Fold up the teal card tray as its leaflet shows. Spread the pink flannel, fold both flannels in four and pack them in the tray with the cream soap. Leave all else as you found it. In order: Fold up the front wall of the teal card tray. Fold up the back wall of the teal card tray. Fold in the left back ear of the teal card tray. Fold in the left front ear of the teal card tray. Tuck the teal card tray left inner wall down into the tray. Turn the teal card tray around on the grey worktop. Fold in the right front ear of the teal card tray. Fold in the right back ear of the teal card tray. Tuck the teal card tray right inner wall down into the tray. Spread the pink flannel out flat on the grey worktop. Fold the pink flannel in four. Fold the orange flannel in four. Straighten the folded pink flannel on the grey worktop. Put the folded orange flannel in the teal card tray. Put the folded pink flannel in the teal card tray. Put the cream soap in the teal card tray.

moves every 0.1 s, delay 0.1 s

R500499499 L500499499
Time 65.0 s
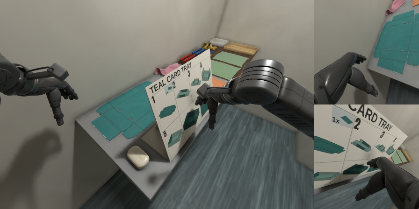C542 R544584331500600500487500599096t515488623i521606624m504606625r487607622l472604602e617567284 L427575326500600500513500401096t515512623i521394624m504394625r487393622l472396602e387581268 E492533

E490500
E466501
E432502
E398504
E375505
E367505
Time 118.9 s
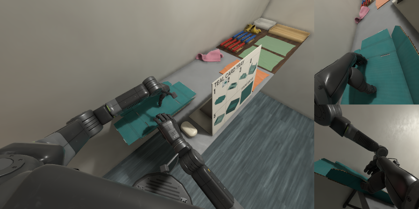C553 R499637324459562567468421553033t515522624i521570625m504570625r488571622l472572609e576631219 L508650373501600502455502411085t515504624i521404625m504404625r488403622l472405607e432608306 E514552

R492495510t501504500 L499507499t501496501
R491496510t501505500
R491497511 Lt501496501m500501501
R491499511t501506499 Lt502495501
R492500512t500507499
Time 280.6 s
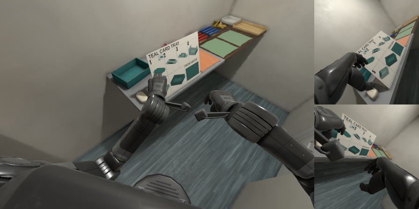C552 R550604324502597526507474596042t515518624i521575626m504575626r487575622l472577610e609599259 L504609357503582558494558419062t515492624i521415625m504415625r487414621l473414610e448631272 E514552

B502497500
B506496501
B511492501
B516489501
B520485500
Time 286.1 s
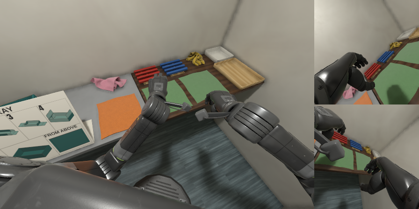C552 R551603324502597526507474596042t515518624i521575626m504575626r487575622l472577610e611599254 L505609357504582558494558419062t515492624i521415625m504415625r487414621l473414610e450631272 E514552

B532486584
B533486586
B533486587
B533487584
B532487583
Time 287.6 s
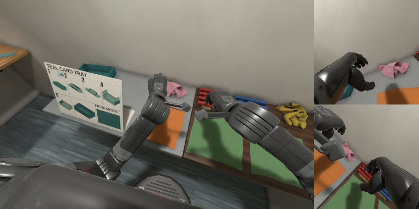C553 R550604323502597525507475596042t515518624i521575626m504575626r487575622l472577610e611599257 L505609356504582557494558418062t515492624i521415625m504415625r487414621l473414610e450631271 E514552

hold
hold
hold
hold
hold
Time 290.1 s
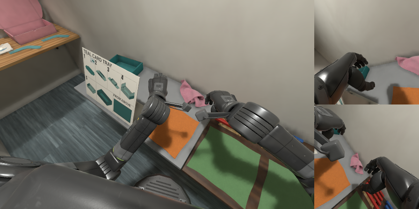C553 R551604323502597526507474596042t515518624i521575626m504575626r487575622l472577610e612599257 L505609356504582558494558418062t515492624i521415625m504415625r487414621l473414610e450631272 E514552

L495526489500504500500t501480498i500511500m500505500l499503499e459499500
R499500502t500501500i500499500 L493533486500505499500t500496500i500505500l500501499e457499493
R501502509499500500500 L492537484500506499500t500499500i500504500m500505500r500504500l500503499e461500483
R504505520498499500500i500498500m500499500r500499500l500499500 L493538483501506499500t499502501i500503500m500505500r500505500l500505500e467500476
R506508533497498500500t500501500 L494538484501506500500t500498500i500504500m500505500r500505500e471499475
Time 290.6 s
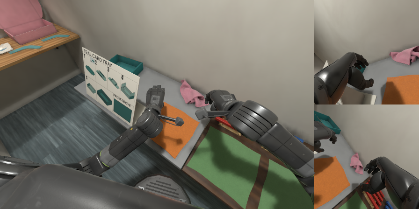C553 R551604326502597525507475597041t515519624i521575626m504575626r487575622l472577610e612599258 L503623350508581557488558419047t515483624i521422625m504420625r488420621l473418609e434630269 E514552

R507513543496498500500r500498500 L494537484500505500500t500496500i500505500m500505500r500505500l500506500e474498477
R506516547495498500500t500502500i500499500m500498500l500498500 L495531487500504500500t500499500i500501500m500502500r500504500
R505518547495497500500t500502500i500498500r500498500 L496523490500503500500t501489498i500506499m500503499
R502519544495497501500t500505499i500496499m500498499 L497512495500502500500t500499500i500501500m500502500
R499522543496498501500t500501500i500499500m500499500 Lt500494499i500504500m500502500
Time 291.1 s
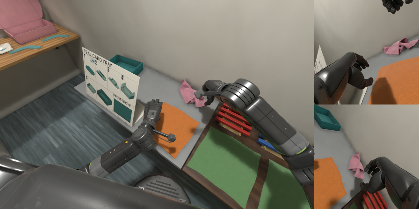C553 R554612346501599517502483599036t515521624i521572626m504573626r487573622l473575610e609598264 L501638344512581557483559421034t516476624i521429625m504426625r488427621l473425609e423630259 E514552

R496524542496499500500 Lt499504501i500498501
R494525540495501500500
R492527539495501500500 Li500498500
R491529538495502500500 L500499500
R489532537495502500500
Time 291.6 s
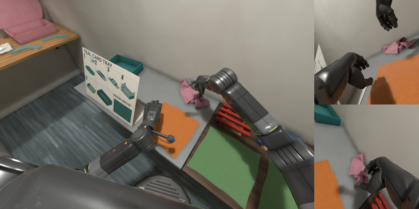C553 R552624365500600507502493600035t515522624i521572626m504572626r487572622l473575610e598598275 L501639343513581557482558421036t515479624i521428626m504427625r488427621l473425609e422630258 E514552

R487532535495502500500
R487528528496501500500
R490521520
R494511510499501500500
R498504503
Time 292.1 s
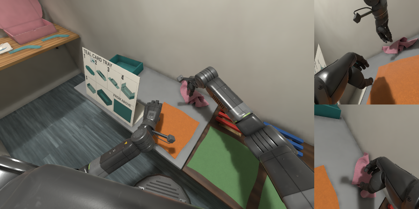C553 R546638379500600500504500600035t515522624i521572626m504572626r487572622l473575610e584597284 L501639343513581557482558421036t515479624i521428625m504427625r488427621l473425609e423630258 E514552

hold
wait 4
R500499500
hold
hold
hold
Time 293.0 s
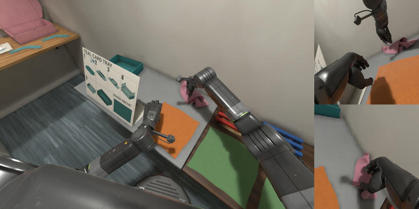C553 R546638380500600500505500600035t515522624i521572626m504572626r487572622l473575610e582596285 L501639343513581557482558421036t515479624i521428625m504427625r488427621l473425609e422630258 E514552

R501505501
R500512502
R500521504
R500524505
R500525504e493502501
R500522503
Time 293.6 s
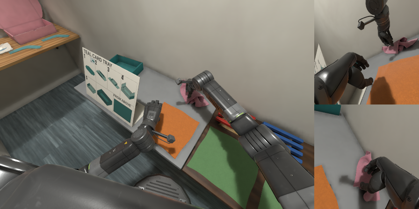C553 R546645381500600500505500600035t515522624i521572626m504572626r487572622l473575610e579598286 L501639343513581557482558421036t515479624i521428625m504427625r488427621l473425609e422630258 E514552

R500518501
R500515500
R500512499
R500510500
R500509499
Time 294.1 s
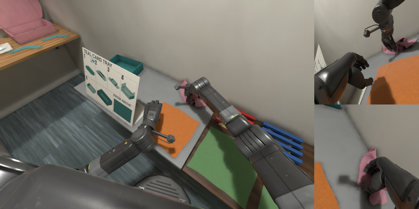C553 R546654382500600500505500600035t515522624i521572626m504572626r487572622l473575610e577599286 L501639343513581557482558421036t515479624i521428625m504427625r488427621l473425609e422630258 E514552

R500508499
hold
R501504499
hold
Rm501502501r501501500
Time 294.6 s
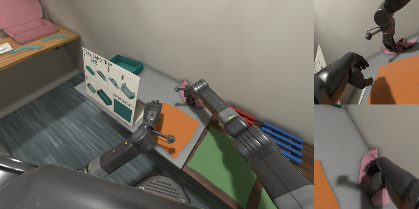C553 R546657383500600501505499600034t515522624i521572626m504571625r487572622l473575610e576600286 L501639344513581557482559421036t515479624i521428625m504427625r488427621l473425609e422630258 E514552

R500503498499500500500
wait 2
Rt500504499i500497499m500500501r500495500l500495500
Rt501513498i499493499m500498500r499494500l500493500
Rt501520495i499489497m500496499
Rt501519495i499489498m500495499r500496500l500496500
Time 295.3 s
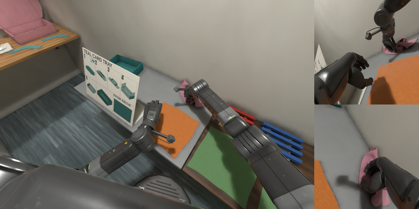C553 R546657383500600501505499600024t516529623i521567625m504569625r487568622l473570610e575600286 L501639344513581557482559421036t515479624i521428625m504427625r488427621l473425609e422630258 E514552

R501503498t501517494i500490497m500494499r500496500l500496500
Rt501508498i500494499m500495500r500496500l500496500
Rt501508497i500494498m500494499r500496500l500496500
Ri500495499r500496500l500496500
Rt501508497i500493498m500495499r500496500l500496500
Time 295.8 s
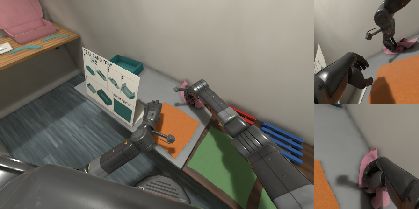C553 R546657383500600501505499600000t517547618i520556622m504562623r487562621l473564610e575600286 L501639343513581557482559421036t515479624i521428625m504427625r488427621l473425609e423630258 E514552

Rm500496500r500497500
Rt501508497i500492498m500496500r500497500l500498500
Rt502509496i499491497m500496500r500497500l500497500
Rt502510496i499490497m500496500r500497500
Rl500497500
Rt502510496i500489496m500496499r500498500
Rt502511496i500488496m500495499r500497500l500497500
Rt503511495
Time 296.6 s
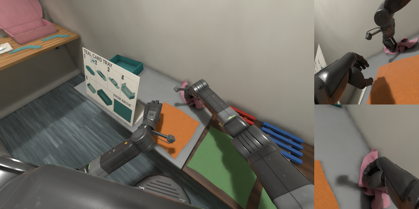C553 R546657383500600500505500600000t515549619i521556624m504557623r487556621l473557610e575600286 L501639343513581557482559421036t515479624i521428625m504427625r488427621l473425609e423630258 E514552

Rt503512495i499487496
Rt503513494i498487495m501495499r500497500l500498499
Ri498487495
Rt503514493i499486494m501494498r500497500l500498500
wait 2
R501500498t502510495i498489495m500496498
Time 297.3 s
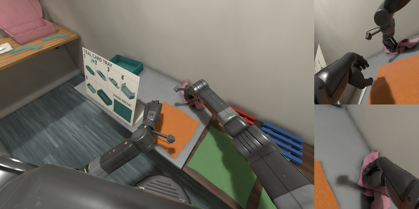C553 R546657383500600500505499600000t515549620i523554625m504555624r487552622l473554609e575600286 L501639343513581557482559421036t515479624i521428625m504427625r488427621l473425609e422630258 E514552

R501497498t502508497i498490496m500496499
R501492498t501504499i498493498m500498500r500501500l500501500
R500489499t500493503i499500500m500502501r500505500l500506500
R499488500t500486504i499504500m500505501r500508500
R499489500500500499500r500506500l500506500
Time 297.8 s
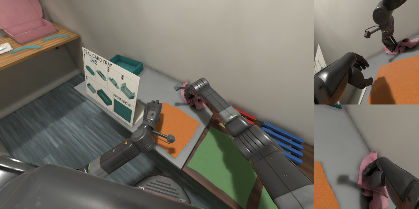C553 R546654382500600500505500600000t515546621i522555625m504555624r487554622l473556609e576599286 L501639343513581557482558421036t515479624i521428625m504427625r488427621l473425609e422630258 E514552

R498492500501499496500t500488502i500506500m500506501r500507500l500507500
R497494501502498493500t500495500i500503500m500502500r500502500l500504500
R495497501503497491500t500494500i500506500m500505500r500505500l500506500
R495497501503497490500t500498500i500502500m500502500r500502500l500502500
R495498501503497490500t500494500i500505500m500506500r500506500l500505500
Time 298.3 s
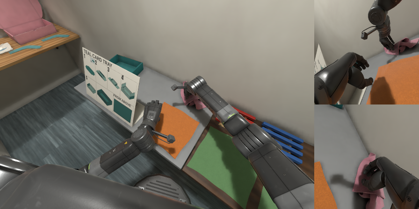C553 R545652383509600503502497600016t515532624i521562625m504562625r487563622l473565610e575598287 L501639343513581557482558421036t515479624i521428625m504427625r488427621l473425609e422630258 E514552

R495498501503498491500t500497500m500503500r500503500l500502500
R497499500502498493500t500494500i500505500m500505500r500505500l500505500
R498501499502499494500t500497500i500503500m500502500r500502500l500503500
R500504499t500495500i500505500m500505500r500505500l500505500
R500508499t500497500i500503500m500503500r500503500
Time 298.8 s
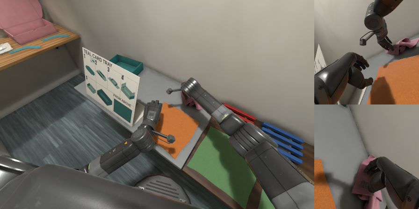C553 R544652384522597507498493600027t515526624i521568625m504568625r487568622l473570610e573598288 L501639343513581557482558421036t515479624i521428625m504427625r488427621l473425609e423630258 E514552

R501509499t500497500i500503500m500504500r500504500l500503500
R500509499m500502500
R500508499
R500507500
R500505500
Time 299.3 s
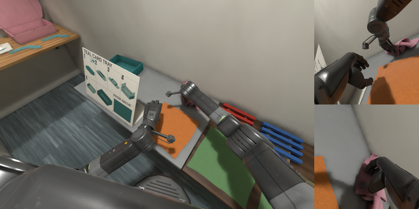C553 R544656384522597507498493600034t515523624i521571625m504572625r487573622l473574610e571599287 L501639343513581557482558421036t515479624i521428625m504427625r488427621l473425609e422630258 E514552

R500503499
hold
R501501499
Rt502499501
hold
Rt502499501
R501502499499500500500
R501503499498500500500t502498500
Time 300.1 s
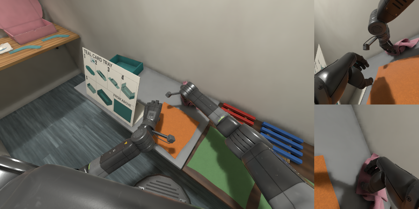C553 R544657384522597507498493600034t514522624i521571625m504572625r487573622l473574610e570599287 L501639344513581557482559421036t515479624i521428625m504427625r488427621l473425609e423630258 E514552

R501503500498500500500t501503499i500499500r500495500l500496500
Rt502511498i499496500m500498500r500494500l500495500
R501503499t502520495i499491498m500495499
Rt503527492i499487497m500493498
Rt502522492i500488496m500492498r500497500l500497500
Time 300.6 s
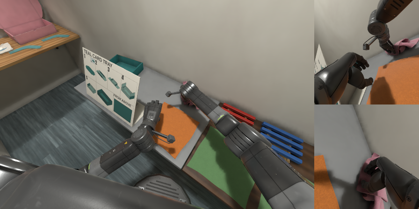C553 R544658384523597505498495600022t515532623i521568625m504570625r487568622l473569610e570599288 L501639344513581557482559421036t515479624i521428625m504427625r488427621l473425609e423630258 E514552

R501501499501500500500t502513495i500491498m500493499r500497500l500496500
Rt501509497i500491498r500496500l500496500
R500501498501500500500t501510496i500490498m500495499r500497500l500497500
R501501498501500500500t501511496i500490497m500495499r500497500l500497500
R501501498t501512495i500489497m500495499r500497500l500497500
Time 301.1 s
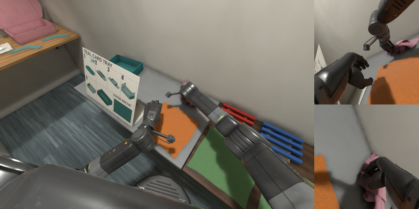C553 R544658384523597507498493600002t516545619i521562624m504563624r487563622l473565610e570599288 L501639343513581557482559421036t515479624i521428625m504427625r488427621l473425609e423630258 E514552

R501501498501500500500i499488497m500495499r500497500l500497500
R501501498502499500500t501513494i499488496m500494498r500497500
R501501498502499500500t501514494i499487496l500498500
R501501498502499500500r500498500l499498500
R501501498502500500500
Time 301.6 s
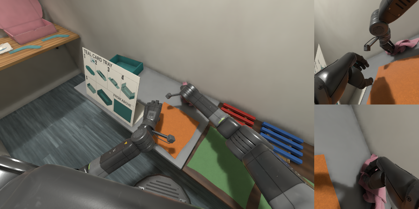C553 R544658384523597510497490599001t516545620i520561625m503561624r487559622l473561610e571601286 L501639343513581557482559421036t515479624i521428625m504427625r488427621l473425609e423630258 E514552

Rt502515493i500486495m501494498r500498500
R501502499501500500500l500499500
hold
hold
R501501499m500494498
